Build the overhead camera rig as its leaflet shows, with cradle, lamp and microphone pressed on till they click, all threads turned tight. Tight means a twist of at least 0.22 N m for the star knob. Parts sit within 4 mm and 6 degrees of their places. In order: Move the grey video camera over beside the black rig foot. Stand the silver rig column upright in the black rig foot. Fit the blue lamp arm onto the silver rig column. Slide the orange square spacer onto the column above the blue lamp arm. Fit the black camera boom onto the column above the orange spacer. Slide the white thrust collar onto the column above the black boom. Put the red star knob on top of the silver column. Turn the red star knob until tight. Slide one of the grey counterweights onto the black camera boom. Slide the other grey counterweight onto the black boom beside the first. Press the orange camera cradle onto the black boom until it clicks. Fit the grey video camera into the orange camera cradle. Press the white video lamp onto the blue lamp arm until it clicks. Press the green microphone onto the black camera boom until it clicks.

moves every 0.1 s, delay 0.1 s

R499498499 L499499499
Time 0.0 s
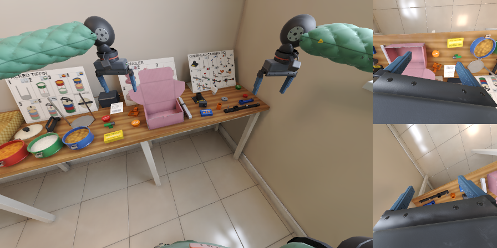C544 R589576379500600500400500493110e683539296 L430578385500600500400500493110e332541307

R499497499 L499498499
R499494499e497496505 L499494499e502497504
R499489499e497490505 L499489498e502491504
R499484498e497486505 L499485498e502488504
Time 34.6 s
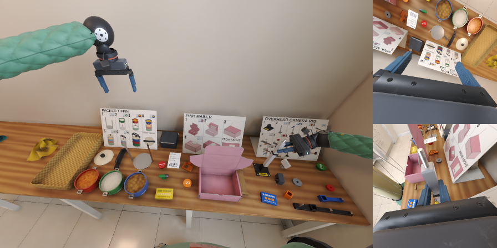C544 R627657364413550506507500600019e695559257 L430577385500600500400500493110e331541307

R499507499
R499512499
R499515499
R500517499
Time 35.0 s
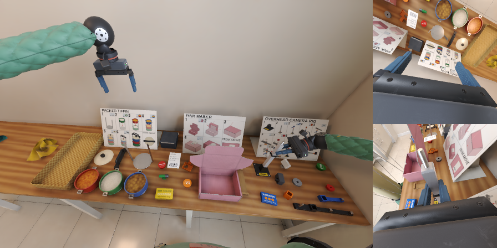C544 R627662364413550506507500600019e695560259 L430577385500600500400500493110e331541307

R499517498
R499513498
R499509499
R499504499
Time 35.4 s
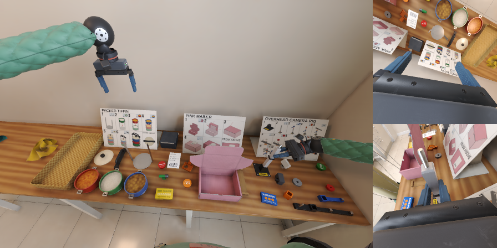C544 R627670364413550506507500600019e694562263 L430577385500600500400500493110e331541307

hold
hold
hold
hold
R499500499500500500517
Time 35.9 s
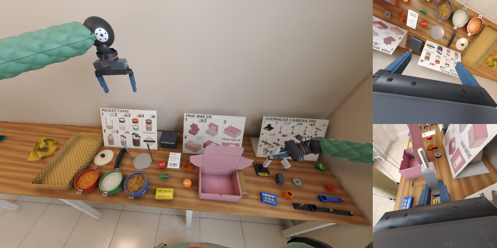C544 R627670364413549506507500600019e694562264 L430577385500600500400500493110e331541307

hold
hold
hold
hold
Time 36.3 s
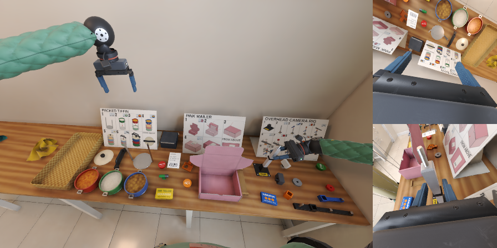C544 R627671364413549506507500600036e694562264 L430577385500600500400500493110e331541307

hold
hold
hold
hold
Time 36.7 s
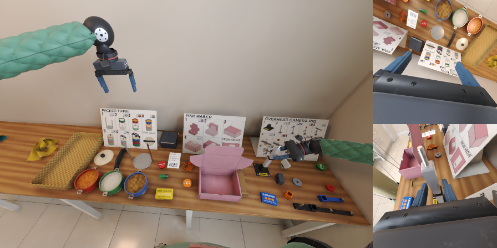C544 R627671364413549506507500600036e694562264 L430577385500600500400500493110e331541307

hold
R501498499
R502497499
R505495498
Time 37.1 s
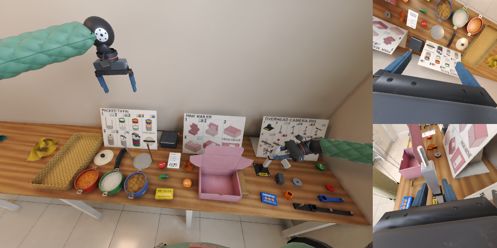C544 R628671364413549506507500600036e694562264 L430577385500600500400500493110e331541307

R509493497
R516494494500500498500
R523495491500500495500
R531500486499500492500
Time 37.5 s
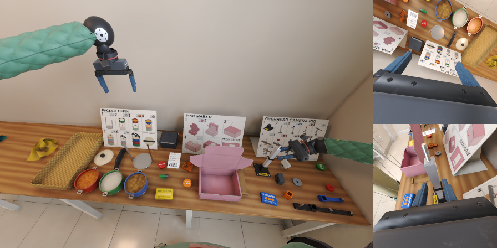C544 R633669362414551506507500600036e694561261 L430577385500600500400500493110e331541307

R537505481499500488500
R542512475499500484500
R546516471499500481500
R549520468498500480500e501496478
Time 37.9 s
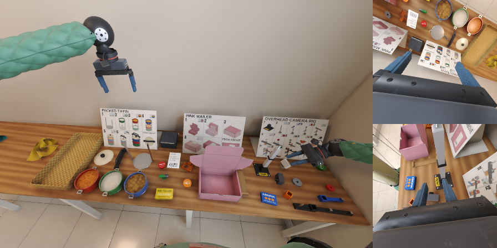C544 R650673354426567505507500600036e696558252 L429577385500600500400500493110e331541307

R551521467498500479500e501497478
R551521467499500478500e500497479
R551520467499500477500e500496481
R551521466498500477500
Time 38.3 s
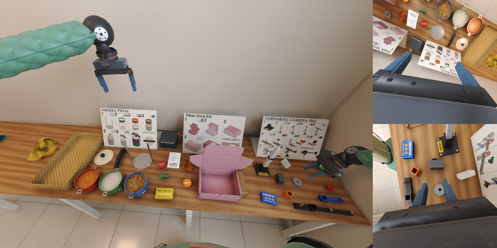C543 R673682340450587504507499600036e697555240 L429577385500600500400500493110e331541307

R552521466498500478500
R549520468498500479500
R546520469498500480500
R539518474499500483500
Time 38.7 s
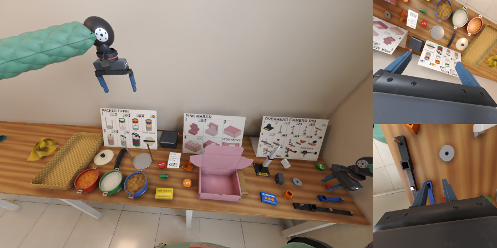C543 R695692326480598501507500600036e697553233 L429577385500600500400500493110e331541308

R530516480499500486500
R521513485499500490500
R513510490500500493500e501504507
R506505494e501505506
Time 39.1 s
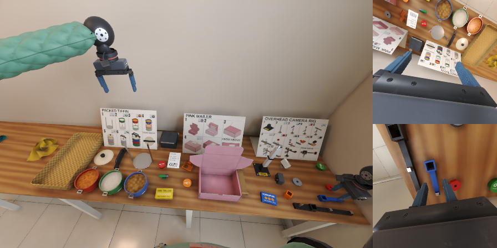C543 R707699319498600500507500600036e696552232 L429577385500600500400500493110e331541308

R501502498e500504508
Re500503508
R499499499
hold
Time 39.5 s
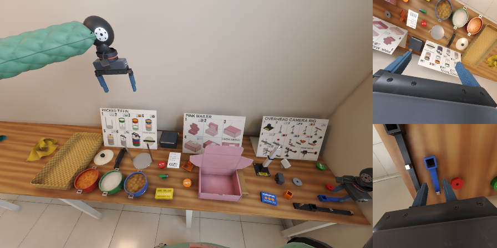C543 R709701318500600500507500600036e697552233 L429577385500600500400500493110e331541308

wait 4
R499499499
R499501499
R499505499
R499510498499500499500
R500515498
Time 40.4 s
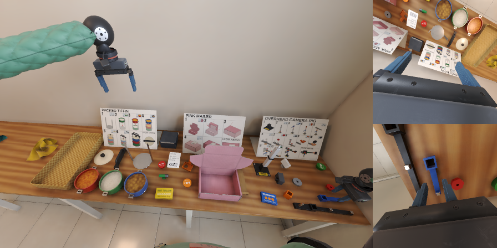C543 R709702318500600501507500600036e697553234 L429577385500600500400500493110e331541308

R500518498
R499518499
R499515499
R499511499
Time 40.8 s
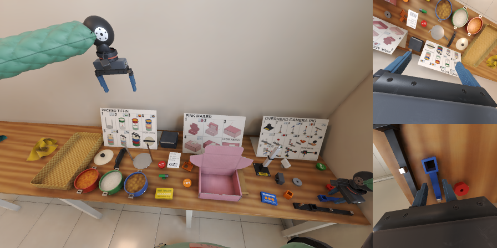C543 R709710318500600499507501600036e697555240 L429577385500600500400500493110e331541308

R499506499
R499502499
R499500499
hold
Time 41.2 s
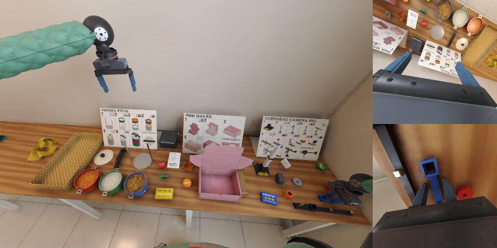C543 R709714318500600499507500600036e696557243 L429577385500600500400500493110e331541307

R500499499500500500464
hold
R499498499
hold
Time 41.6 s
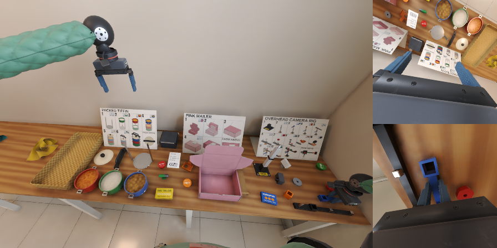C543 R709715318500600499507501600018e696557244 L429577385500600500400500493110e331541308

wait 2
R499496499
R499494500
R497490500500502500500
R494485501500504500500
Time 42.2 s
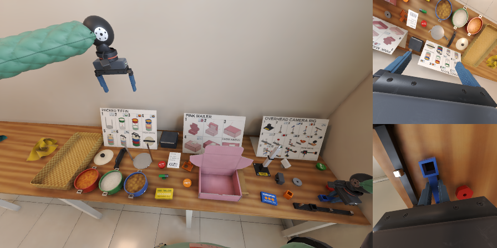C543 R709714318500600499507501600017e696557243 L429577385500600500400500493110e331541307

R487477504501508500500
R481470508500512500500
R472464511500517500500e500496486 Le504501506
R465459514500521500500e500497485
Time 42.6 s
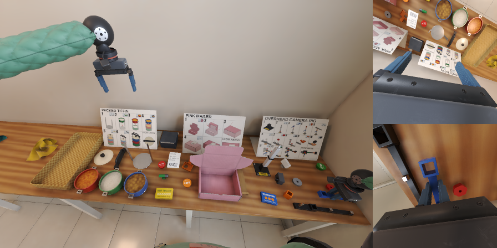C543 R704705320500600500519500598017e696553238 L429577385500600500400500493110e330541307

R460457517500525500500e500498490
R456457518500527500500
R455457520500528500500
R455457519500528501500
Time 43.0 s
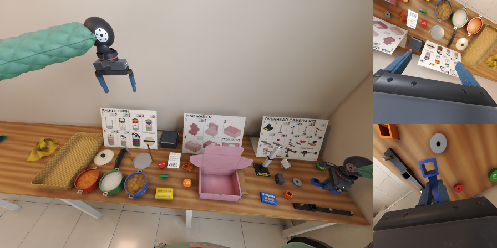C543 R687688327501600500552500585017e697552230 L429577385500600500400500493110e331542308

R455456519500528501500
R456456519500528500500
R455456519500528500500e502506513
R455457519500528500500e501507516
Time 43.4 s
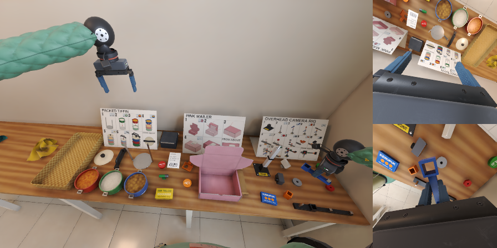C543 R668670336500600500583500556017e697551229 L429577385500600500400500493110e331542308

R456458519500528500500
R459460518500526500500
R464467515500523500500
R467472513500520500500
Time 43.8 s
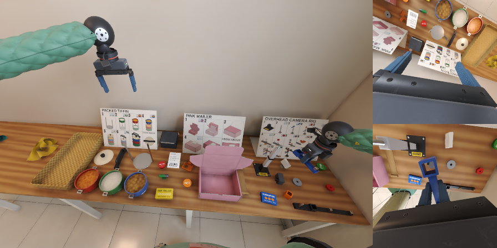C543 R650652344500600500598500518017e697553235 L430577385500600500400500493110e331542308

R476481509500515500500
R484488505500510500500
R492494502
R496497500500502500500
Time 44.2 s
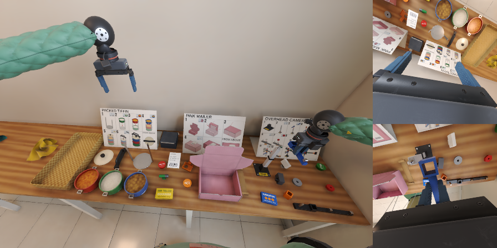C544 R640644349500600500600499495017e697554241 L430577385500600500400500493110e331541307

hold
hold
hold
hold
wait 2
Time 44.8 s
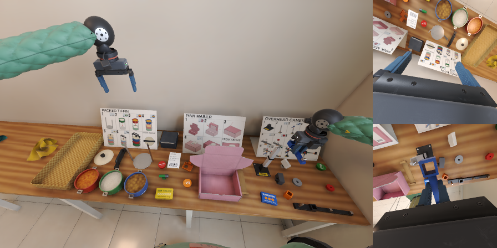C544 R639643349500600499600500493017e697554242 L430577385500600500400500493110e331541307

hold
hold
R499498498
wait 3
R496498500
R492498501
R484498503
R478499505501500501500
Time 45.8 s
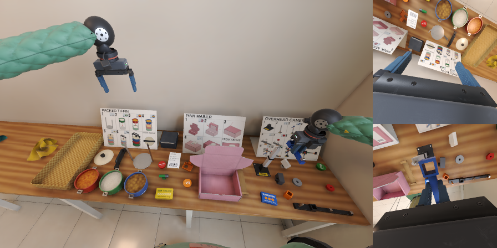C543 R637643350500600499600500493017e697554243 L430577385500600500400500493110e331541308

R479501506
R484503504
R490507502
R496510500
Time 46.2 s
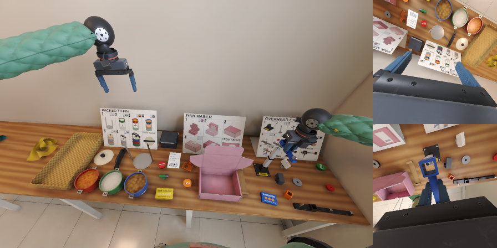C544 R629644352500600500600500493017e696555250 L430577385500600500400500493110e331541307

R498513499
R499514498
R499512498
R499509499
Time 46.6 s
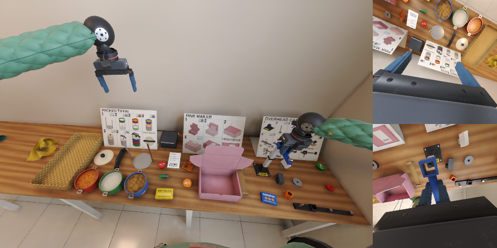C544 R628651352499600500600501493017e696556252 L430577385500600500400500493110e331541307

R499508499
R499509499
R499513499
R499517499
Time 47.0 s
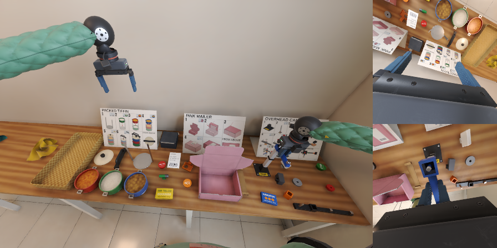C544 R628655352499600500600501493017e696556254 L430577385500600500400500493110e331541307

R499519499
R499520499
R499521498
R499521499
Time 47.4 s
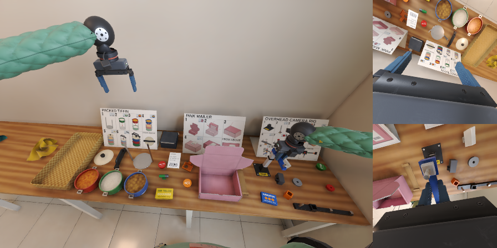C544 R628664352499600500600501493017e695558257 L430577385500600500400500493110e331541307

R499519499
R499516499
R500512498
R499508499
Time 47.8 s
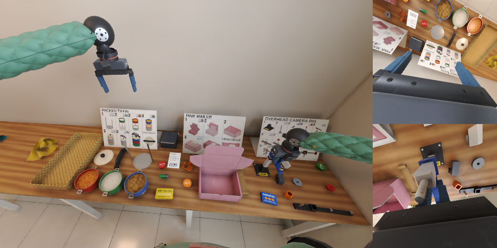C544 R628674352499600500600501493017e695560261 L430577385500600500400500493110e331541307

R499504499
hold
hold
hold
hold
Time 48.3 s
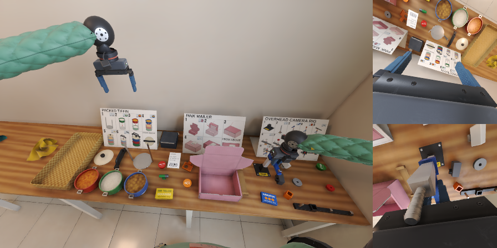C544 R628677352499600500600501493017e694561262 L430577385500600500400500493110e331541307

R499498499500500500517
hold
hold
hold
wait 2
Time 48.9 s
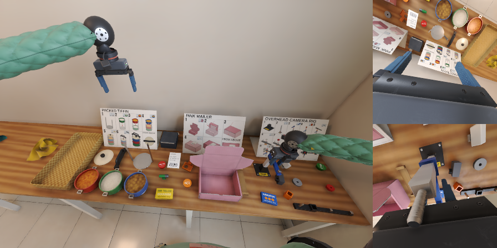C544 R628676352499600500600501493034e694561262 L430577385500600500400500493110e331541307

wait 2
R499498499
R499496499
R499491499
R499487498
R501481496500502500500
R504477493500504500500
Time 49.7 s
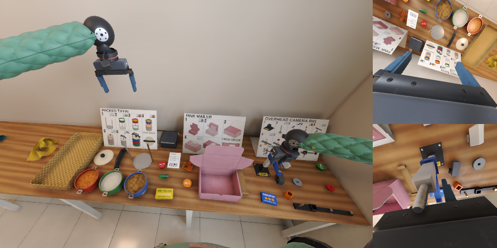C544 R628674352499600500600501493034e695560261 L430577385500600500400500493110e331541307

R509474487500509500500
R513475480500514500514
R519481473500519500500
R524488466500524499500e503494461 Le504501506
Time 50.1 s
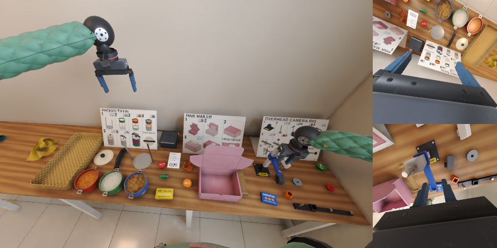C544 R632664347499600500598501480034e696556250 L430577385500600500400500493110e331541307

R526500463500527499500
R527512463500528500500
R524526466500525500500
R518536475500519500500
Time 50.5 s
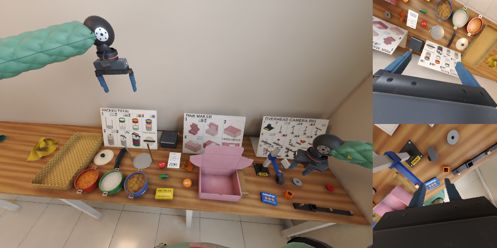C543 R643664333500600501583501444048e697552232 L430577385500600500400500493110e331541308

R512543483499513500500
R506544490500508500500
R503541495500504499500
R501535497
